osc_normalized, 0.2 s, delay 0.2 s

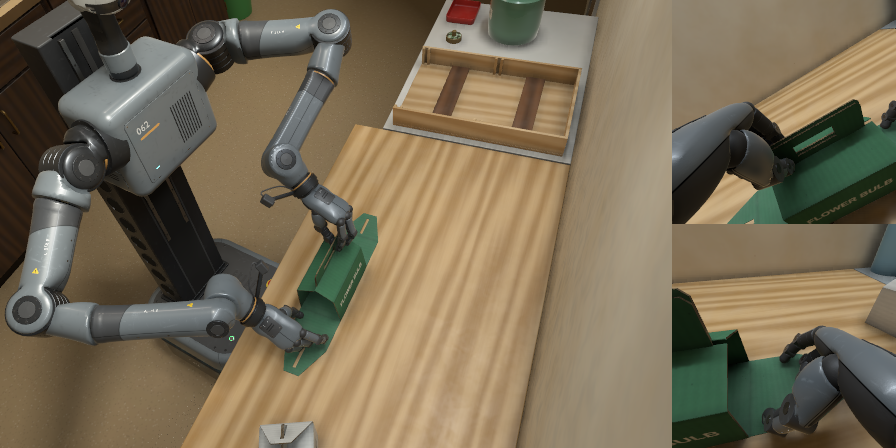R 564 -163 773, 14 56 -82, 93 -35 -8, 42, tips 17 8 122, 27 88 123, 6 44 75, -13 40 67. L 542 6 873, 17 -16 -97, -98 -14 -15, 0, tips 17 -40 122, 24 -55 124, 6 -56 123, -13 -40 61. Base. Camera 1004 -581 1859, -39 50 -78, 85 52 -9

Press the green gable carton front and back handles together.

[0.000, 0.000, 0.000, 0.000, 0.000, 0.000, 0.44, 0.000, 0.000, 0.000, 0.000, 0.000, 0.000, 0.000, 0.000, 0.000, 0.000, 0.000, 0.000, 0.001, 0.005, -0.028, 0.000, 0.000, 0.000, 1.00, -0.003, 0.030, 0.006, 0.003, -0.007, 0.004, 0.000, -0.007, 0.006, 0.000, -0.003, -0.006, 0.000, 0.000, 0.000]
